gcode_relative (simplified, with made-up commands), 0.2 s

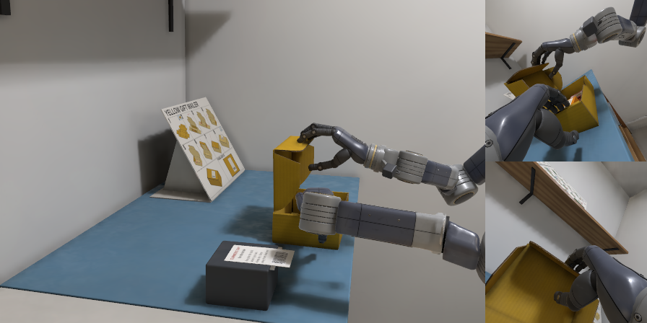R 643 -42 1009, 91 -2 -42, 41 -1 91, 55, tips 14 15 125, 19 86 124, 5 85 124, -12 86 121, -28 79 110. L 590 100 883, 7 -60 -79, -14 78 -61, 50, tips 15 -14 124, 21 -79 126, 4 -79 126, -13 -80 122, -27 -82 109. Base. Camera 489 1181 1253, 25 -95 -21, -97 -26 1

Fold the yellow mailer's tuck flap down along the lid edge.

T1 G91 G1 X3.4 Y0.1 Z-12.5 A0.0 B5.0 C0.0 S96.0
T1 M100 (thumb) 1.0 -9.3 0.2
T1 M100 (index) 3.2 17.9 -3.3
T1 M100 (middle) -0.3 17.9 -3.5
T1 M100 (ring) -1.3 4.5 2.4
T1 M100 (little) 1.0 8.6 -2.9
T2 G91 G1 X0.0 Y0.0 Z0.0 A0.0 B0.0 C0.0 S35.4
T2 M100 (index) 0.0 0.1 -0.9
